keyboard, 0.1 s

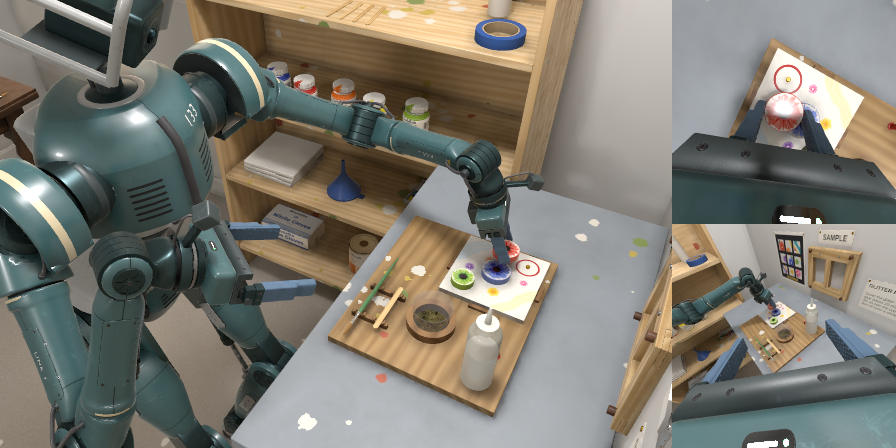R -83 556 548, 84 38 40, 44 -3 -90, 110. L 307 829 837, 35 93 -11, -29 0 -96, 51. Base. Camera 1726, -2 67 74, 100 3 0

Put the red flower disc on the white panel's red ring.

L> d4 f1 s1 x8
